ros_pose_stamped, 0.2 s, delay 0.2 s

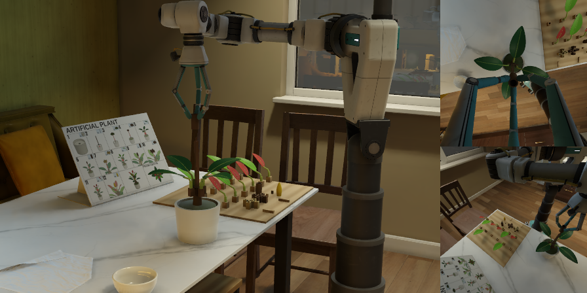R 492 -103 377, -2 4 -100, -98 -20 1, 18, tips 0 -16 199, 13 7 200, -14 8 199. Base. Camera 656 1736 698, -13 -97 -22, -99 13 1
pose: {position: {x: 0.4923, y: -0.1034, z: 0.3774}, orientation: {x: -0.774, y: 0.633, z: 0.020, w: 0.009}}
gripper: {position: 0.0180}
thumb: {thumb_x: 0.0000, thumb_y: -0.0159, thumb_z: 0.1988}
index: {index_x: 0.0127, index_y: 0.0069, index_z: 0.1996}
middle: {middle_x: -0.0138, middle_y: 0.0076, middle_z: 0.1991}
base: {forward: 0.0000, left: 0.0000, turn_left: 0.000}

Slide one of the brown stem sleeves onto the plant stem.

pose: {position: {x: 0.4920, y: -0.0927, z: 0.3633}, orientation: {x: -0.774, y: 0.632, z: 0.018, w: 0.013}}
gripper: {position: 0.0031}
thumb: {thumb_x: 0.0000, thumb_y: -0.0101, thumb_z: 0.1974}
index: {index_x: 0.0043, index_y: 0.0019, index_z: 0.1967}
middle: {middle_x: -0.0058, middle_y: 0.0036, middle_z: 0.1961}
base: {forward: 0.0000, left: 0.0001, turn_left: 0.000}
